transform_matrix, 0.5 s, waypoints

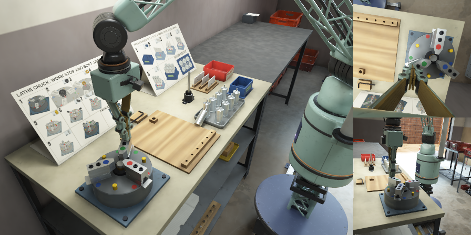R 606 680 159, 0 0 -100, -1 100 0, 0. Base. Camera 94 1133 701, 45 -67 -58, -83 -56 1
matrix: -1.000 -0.014 -0.004 0.606 -0.014 1.000 -0.004 0.680 0.004 -0.004 -1.000 0.159; gripper: 0.000
base: 0.000 0.000 0.000

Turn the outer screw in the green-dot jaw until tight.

matrix: -0.965 -0.262 -0.003 0.606 -0.262 0.965 -0.005 0.680 0.004 -0.004 -1.000 0.154
